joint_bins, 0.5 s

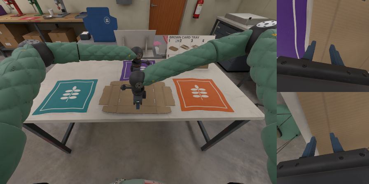R joints 100 28 -114 126 -98 70 9, 564 2 54, 5 0 -100, 100 -2 5, 40. L joints 91 25 -103 91 -87 78 -26, 813 10 56, -5 0 -100, -100 2 5, 40. Torso joints 649. Base. Head 0 45. Camera 146 0 590, 70 0 -71, 0 -100 0

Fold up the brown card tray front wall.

127 127 125 133 116 128 138 93 125 126 128 121 129 128 123 92 128 128 128 128 128 128
